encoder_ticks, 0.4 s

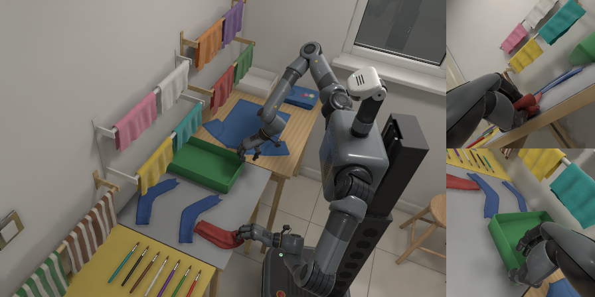R joints 99 91 -124 136 -143 38 -101, 408 -212 126, -1 -1 -100, 97 22 -1, 35, tips 17 21 124, 26 72 125, 6 72 125, -15 73 121. L joints 23 57 -99 102 -73 -83 136, 403 147 23, 77 -7 -64, -64 5 -77, 3, tips 17 -40 121, 25 -58 124, 6 -61 124, -14 -58 121. Torso joints 668. Base. Camera 465 1039 1346, 4 -73 -68, -99 -12 7
3175,3089,634,3591,419,2476,894,35,17,21,124,26,72,125,6,72,125,-15,73,121,2314,2694,920,3210,1219,1107,3596,3,17,-40,121,25,-58,124,6,-61,124,-14,-58,121,668,0,0,2048

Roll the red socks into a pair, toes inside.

3175,3089,634,3591,419,2476,894,35,17,20,124,26,73,125,6,72,125,-15,73,121,2316,2702,923,3224,1221,1109,3590,0,19,-52,117,24,-49,121,6,-57,123,-14,-56,121,668,0,0,2048
